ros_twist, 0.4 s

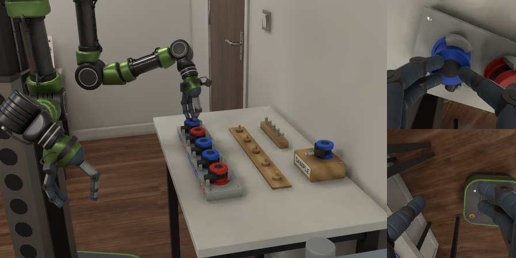R 245 -451 973, 14 1 -99, -99 -9 -14, 62, tips 0 -40 146, 12 39 147, -12 39 146. L 430 193 930, 0 2 -100, 56 -83 -2, 17, tips 0 17 144, 12 -18 146, -12 -17 146. Base. Camera 649 -1299 1510, -13 91 -39, 99 13 -3

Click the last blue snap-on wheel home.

right_twist: {linear: {x: 0.005, y: 0.002, z: -0.001}, angular: {x: 0.00, y: 0.00, z: 0.00}}
right_gripper: {position: 0.062}
right_thumb: {thumb_x: 0.000, thumb_y: 0.000, thumb_z: 0.000}
right_index: {index_x: 0.000, index_y: 0.000, index_z: 0.000}
right_middle: {middle_x: 0.000, middle_y: 0.000, middle_z: 0.000}
left_twist: {linear: {x: 0.005, y: 0.002, z: 0.069}, angular: {x: 0.00, y: 0.00, z: 0.00}}
left_gripper: {position: 0.000}
left_thumb: {thumb_x: 0.000, thumb_y: -0.016, thumb_z: -0.008}
left_index: {index_x: 0.000, index_y: 0.012, index_z: -0.006}
left_middle: {middle_x: 0.000, middle_y: 0.012, middle_z: -0.005}
cmd_vel: {linear: {x: 0.000, y: 0.000}, angular: {z: 0.000}}
